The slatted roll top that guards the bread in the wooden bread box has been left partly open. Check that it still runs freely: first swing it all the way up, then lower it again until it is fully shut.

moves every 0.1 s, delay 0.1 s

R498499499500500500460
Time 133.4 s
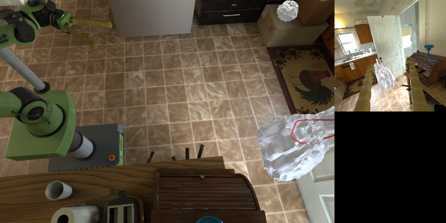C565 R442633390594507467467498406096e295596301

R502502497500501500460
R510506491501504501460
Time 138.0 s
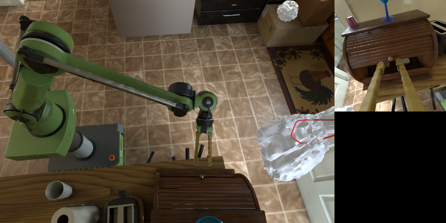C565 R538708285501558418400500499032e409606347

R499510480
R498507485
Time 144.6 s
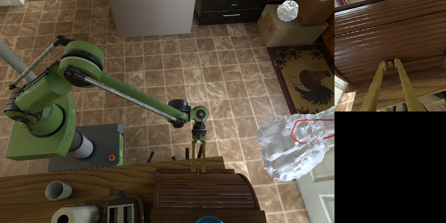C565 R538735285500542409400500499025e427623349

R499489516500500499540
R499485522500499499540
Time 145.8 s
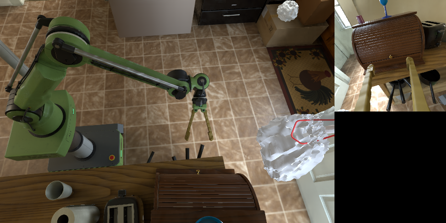C565 R538716317501543410400500499096e417614363

hold
hold
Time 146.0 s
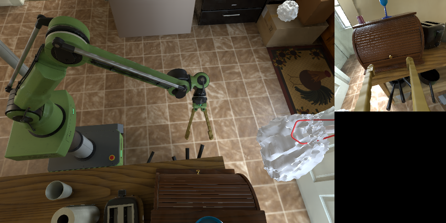C565 R538716317501543410400500499096e417614363

hold
hold
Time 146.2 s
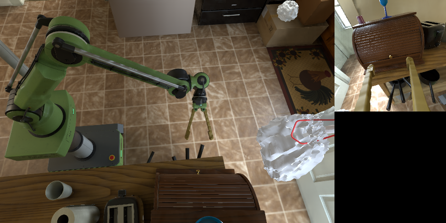C565 R538716317501543410400500499096e417614363

hold
hold
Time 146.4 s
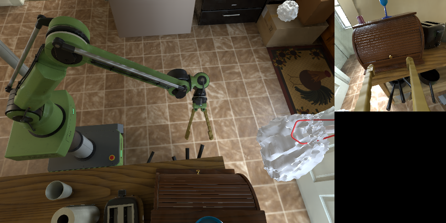C565 R538716317501543410400500499096e417614363

hold
hold
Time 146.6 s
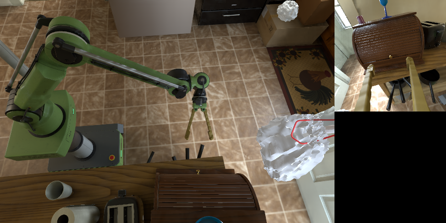C565 R538716317501543410400500499096e417614363

done
